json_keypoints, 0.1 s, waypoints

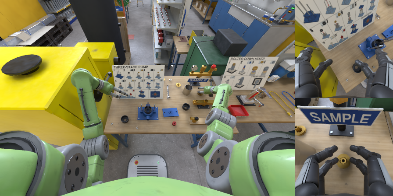R 693 -509 47, 65 5 -75, 8 -100 0, 29, tips 18 -23 147, 18 23 146, -18 23 146, -18 -23 146. L 527 212 231, 41 -29 -86, -57 -82 0, 126, tips 18 85 141, 18 -84 142, -18 -39 147, -18 39 147. Base. Head 0 55. Camera 106 -2 754, 57 0 -82, 0 -100 0
{"right": {"points": [614.8, -514.9, 137.7, 691.3, -483.9, 47.2, 695.4, -533.2, 47.3], "thumb": [18.4, -22.8, 146.6], "index": [18.4, 22.7, 146.3], "middle": [-18.4, 22.7, 146.3], "ring": [-18.4, -23.0, 146.5]}, "left": {"points": [477.9, 246.4, 334.9, 485.7, 152.0, 231.1, 569.2, 271.9, 231.3], "thumb": [18.4, 85.5, 140.9], "index": [18.4, -84.2, 141.7], "middle": [-18.4, -38.9, 146.7], "ring": [-18.4, 39.2, 146.6]}, "base": [0.0, 0.0, 0.000], "head": [0.001, 0.959]}

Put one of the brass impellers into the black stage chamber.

{"right": {"points": [614.2, -513.6, 127.8, 691.0, -482.8, 37.5, 694.7, -531.9, 37.3], "thumb": [18.4, -22.9, 146.6], "index": [18.4, 22.6, 146.6], "middle": [-18.4, 22.6, 146.5], "ring": [-18.4, -22.7, 146.6]}, "left": {"points": [477.2, 246.7, 334.7, 485.1, 152.4, 231.0, 568.5, 272.1, 231.1], "thumb": [18.4, 86.2, 141.2], "index": [18.4, -85.0, 142.0], "middle": [-18.4, -38.8, 146.8], "ring": [-18.4, 38.8, 146.4]}, "base": [-0.4, 0.2, 0.000], "head": [-0.004, 0.956]}
